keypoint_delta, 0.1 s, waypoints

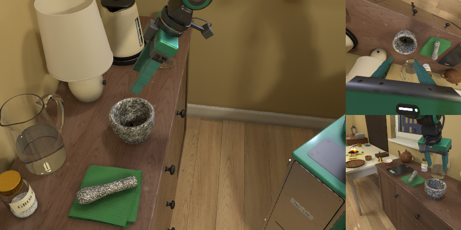R -92 542 642, -50 86 -1, 1 0 -100, 75. Camera 762, 0 73 69, 100 0 0

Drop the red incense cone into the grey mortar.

R499491499501499502500500502
